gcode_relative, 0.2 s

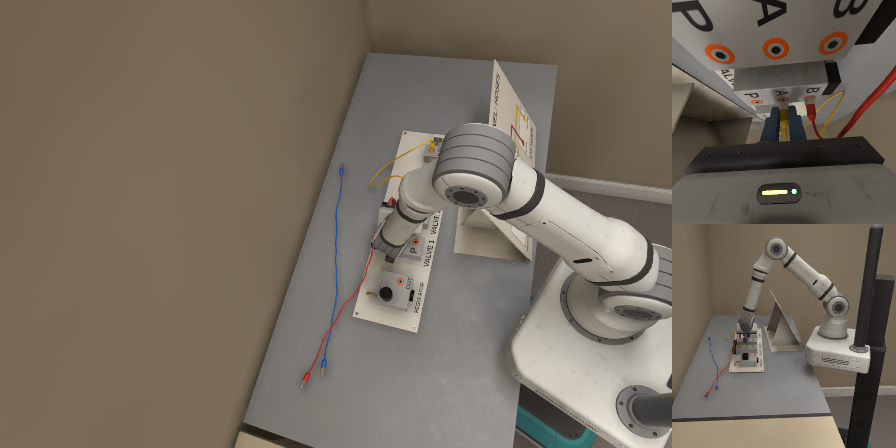R 546 -4 923, 28 -66 -69, 93 38 1, 12. Base. Camera 229 406 1940, 39 -23 -89, -78 -60 -19

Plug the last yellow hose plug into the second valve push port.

G91 G1 X0.8 Y0.3 Z-4.6 A0.0 B0.0 C0.0 S0.0
